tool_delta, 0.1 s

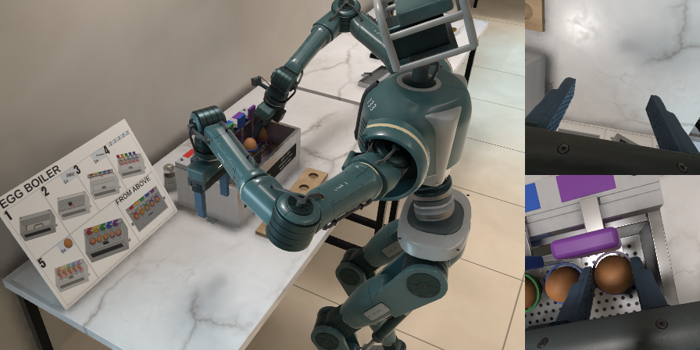R -14 884 1456, -34 92 20, 52 0 86, 40. L -117 783 979, 0 100 0, -51 0 -86, 80. Base. Camera 1005, 0 59 81, 100 1 0

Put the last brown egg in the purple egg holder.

R497499507500500500496 B500500500
